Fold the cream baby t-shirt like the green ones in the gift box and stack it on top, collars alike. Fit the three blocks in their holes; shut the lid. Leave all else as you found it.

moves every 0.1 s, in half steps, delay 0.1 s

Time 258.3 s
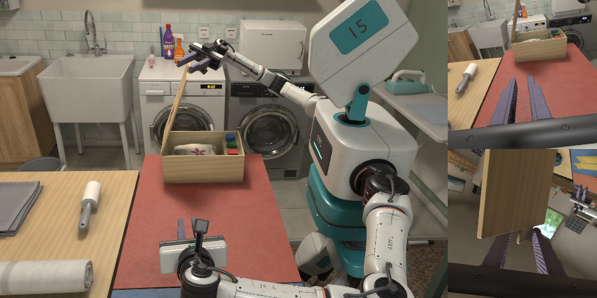C530 R467587539461501408588530463039e559624605 L482643409482531593598500519020e570625343

R522508500507486509500
R522508500507484509500
R524508500507484509500
R526510500507484511500
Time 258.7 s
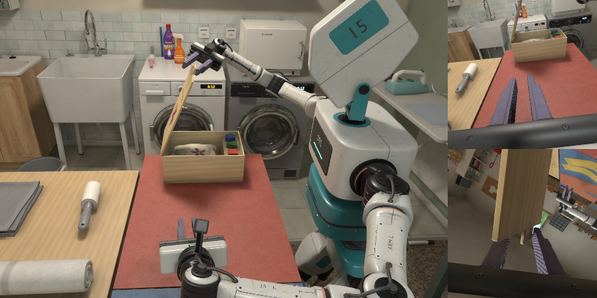C530 R472589539472503404589538475039e557624604 L482643409481531593598500519020e570625343

R528512500507484511500
R530514500507484511500
R532514501507484513500
R534516501507484513500
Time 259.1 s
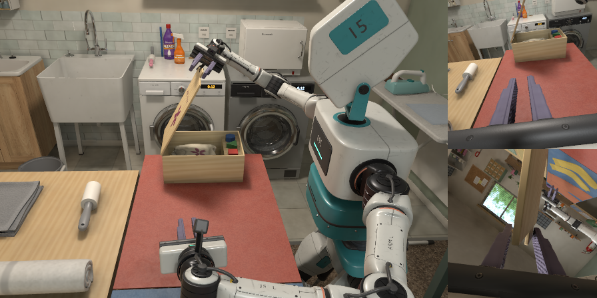C530 R479592539483506402587547488039e556625603 L482643409482531593598500519020e570625343

R538522503509484513500
R542526503509484513500
R546532504509486511500
R551536506507488511500
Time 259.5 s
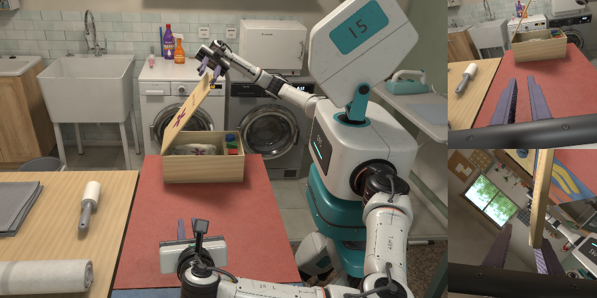C530 R487597540494511401583556501039e557626603 L482643409482531593598500519020e570625343

R549538506505492510500
R546542504503496508500
R544542504500498506500
R541542505500498506500
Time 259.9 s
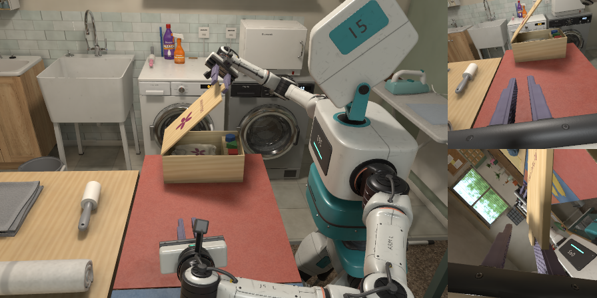C530 R498606541498514401578562507039e566628608 L482643409482531593598500519020e570625343

R537544505500498504500
R534546503498500504500
R534548503498500504500
R533546505500500504500
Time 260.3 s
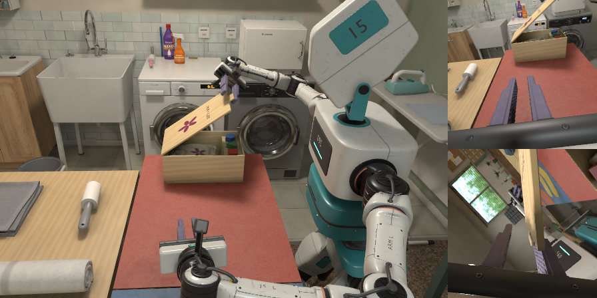C530 R506616542497513401576565506039e579627612 L482643409482531593598500519020e570625343

R528546504
R524548504500498502500
R522548504500498504500
R520546504
